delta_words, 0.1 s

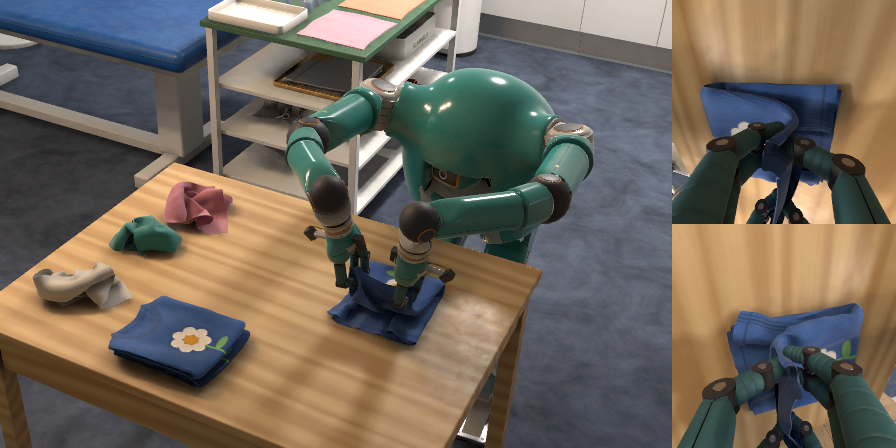R 67 1124 1510, 25 95 16, 42 -26 87, 0, tips 0 -6 142, 12 7 144, -12 8 145. L 163 1126 1461, -2 95 30, -46 26 -85, 0, tips 0 5 142, 12 -7 145, -12 -7 145. Base. Camera 1978, 1 55 84, 100 -2 0

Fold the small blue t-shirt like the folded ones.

R left 3 down 7 near 6t500521487i500483492m500480490 L left 3 down 7 near 5 tipright 1t500479487i500519490m500519491
